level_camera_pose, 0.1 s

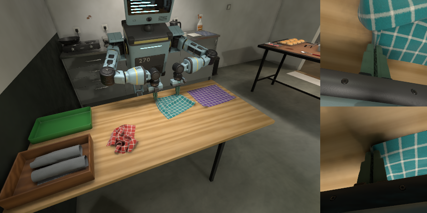R -62 653 1013, -2 100 5, 94 0 34, 2. L 119 654 1083, 1 100 -5, -93 -1 -36, 2. Base. Camera 681, -2 59 81, 100 4 0
R484663503498600505594500534002 L530663521501600495407499464002 B500500500

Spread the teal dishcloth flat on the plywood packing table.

R484664503498600505594500534001 L530663521501600495407499464039
